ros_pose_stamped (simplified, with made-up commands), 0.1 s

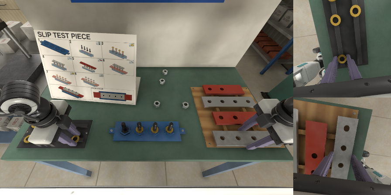R 316 -383 828, 0 0 -100, -100 0 0, 58. L 316 277 824, 0 0 -100, 100 -1 0, 29. Base. Head 0 53. Camera 145 0 1307, 61 0 -80, 0 -100 0
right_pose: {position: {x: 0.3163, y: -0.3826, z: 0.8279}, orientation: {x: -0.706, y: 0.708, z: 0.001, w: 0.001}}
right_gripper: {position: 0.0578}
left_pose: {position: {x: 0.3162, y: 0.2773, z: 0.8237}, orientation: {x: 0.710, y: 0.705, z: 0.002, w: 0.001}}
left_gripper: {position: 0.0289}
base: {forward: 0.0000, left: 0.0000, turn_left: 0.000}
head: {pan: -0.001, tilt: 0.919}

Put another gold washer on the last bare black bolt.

right_pose: {position: {x: 0.3163, y: -0.3825, z: 0.8438}, orientation: {x: -0.706, y: 0.708, z: 0.001, w: 0.001}}
right_gripper: {position: 0.0476}
left_pose: {position: {x: 0.3162, y: 0.2773, z: 0.8347}, orientation: {x: 0.710, y: 0.705, z: 0.002, w: 0.001}}
left_gripper: {position: 0.0000}
